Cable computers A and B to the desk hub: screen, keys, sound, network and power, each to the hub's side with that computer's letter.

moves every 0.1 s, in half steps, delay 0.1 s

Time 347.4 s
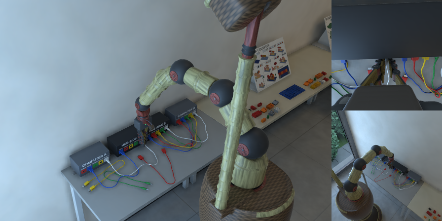C537 R476846625500600500576500565010e523696575

R507494495500500500510
R507494495500500500507
hold
R507494495
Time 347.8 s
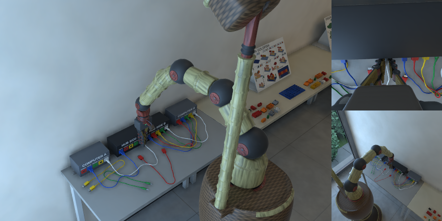C537 R476846625500600500576500565011e523696574

R501494497
R497480497500498500500
R490462493500492500500
R481450478500480500500
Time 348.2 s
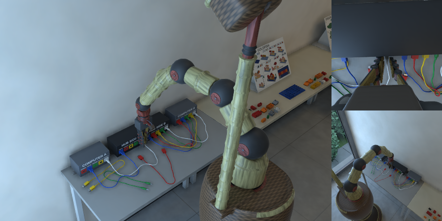C537 R476845624500600500576500565017e523695574

R472456462500470500510
R462468449500464500500
R455482443500462500500
R452490440500460500500
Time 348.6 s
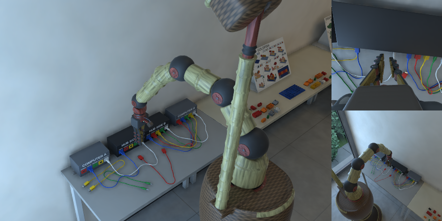C537 R470837618500600500563500578017e521688568

R454494439499460498500
R455496437499460498500
R456496439498460501500
R453496438499460503500
